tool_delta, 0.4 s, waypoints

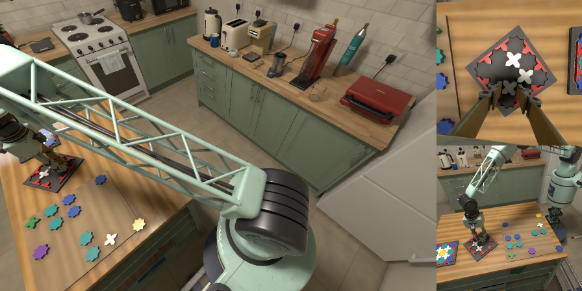R -820 782 442, 0 100 -1, -53 1 85, 46. Base. Camera 821, 0 81 58, 100 0 0

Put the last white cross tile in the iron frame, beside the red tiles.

R500500491500500500508 B500500500
